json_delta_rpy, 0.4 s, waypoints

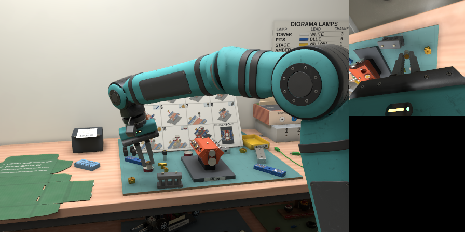R 509 521 86, 8 -23 -97, -32 91 -24, 15. Camera -433 289 473, 96 15 -24, 15 -99 -1

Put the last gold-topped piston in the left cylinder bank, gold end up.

{"arm": {"position": {"x": 70.0, "y": -94.8, "z": 37.7}, "rotation": {"roll": -26.0, "pitch": -8.8, "yaw": 2.0}, "grip": 0.08}}
